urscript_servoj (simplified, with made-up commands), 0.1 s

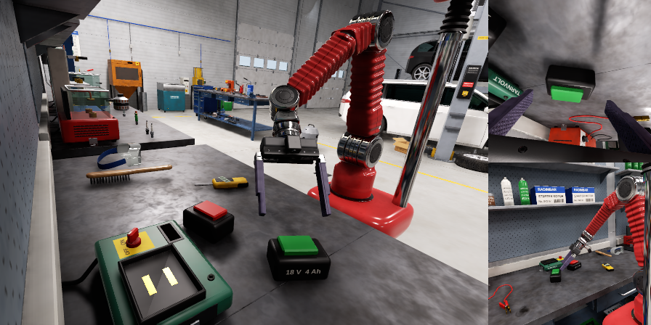R joints 0 9 120 60 43 -102, 556 157 104, 35 59 -73, -85 52 1, 128. Camera 937 452 358, -59 -74 -32, -80 60 7
servoj([0.0085, 0.1600, 2.0956, 1.0479, 0.7533, -1.7841])
rq_move(0)

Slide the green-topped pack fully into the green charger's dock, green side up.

servoj([0.0032, 0.1688, 2.0937, 1.0558, 0.7464, -1.7898])
